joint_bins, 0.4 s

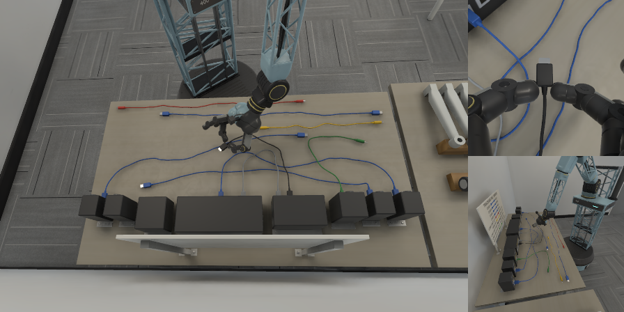R joints -7 52 -15 119 102 -32 67, 595 -242 94, 1 -68 -74, -99 -8 6, 12, tips 0 -20 159, 30 95 176, 0 15 161, -30 98 175. Torso joints 569. Base. Camera 992 -383 976, -36 14 -92, 53 85 -7

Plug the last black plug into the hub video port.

120 129 116 133 28 145 176 0 128 130 126 128 128 128 128 125 126 128 126 129 129 128 128 128
